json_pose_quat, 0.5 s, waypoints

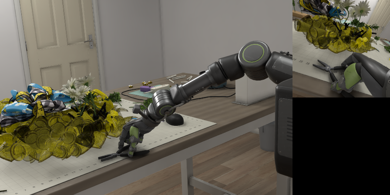R 644 107 937, 5 45 -89, 98 -17 -3, 42, tips 16 9 114, 17 85 113, 6 50 71, -12 46 63, -26 44 58. Camera -341 793 1415, 76 -61 -25, -64 -77 -7
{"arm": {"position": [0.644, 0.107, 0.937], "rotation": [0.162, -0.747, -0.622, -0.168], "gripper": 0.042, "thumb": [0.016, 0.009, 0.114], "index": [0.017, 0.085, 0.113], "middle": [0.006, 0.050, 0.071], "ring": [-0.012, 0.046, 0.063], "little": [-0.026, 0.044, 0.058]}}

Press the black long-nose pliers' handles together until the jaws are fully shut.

{"arm": {"position": [0.644, 0.108, 0.937], "gripper": 0.025, "thumb": [0.017, 0.021, 0.113], "index": [0.017, 0.074, 0.113], "middle": [0.006, 0.049, 0.067], "ring": [-0.012, 0.046, 0.060], "little": [-0.025, 0.044, 0.055]}}
